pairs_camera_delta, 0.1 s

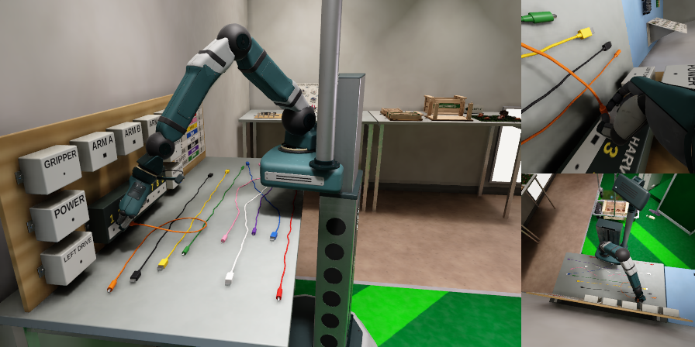R -368 140 967, -46 70 54, -16 54 -83, 2, tips 18 33 108, 19 55 108, 6 46 63. Base. Camera 491, -1 -95 -31

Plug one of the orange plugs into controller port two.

position x=+4 y=-1 z=-1 rotation rx=-0.1 ry=-0.1 rz=+0.0 grip=-2 thumb thumb_x=+3 thumb_y=+20 thumb_z=-13 index index_x=+4 index_y=-17 index_z=-12 middle middle_x=+0 middle_y=+0 middle_z=+0 | base forward=+0 left=+0 turn_left=+0.0
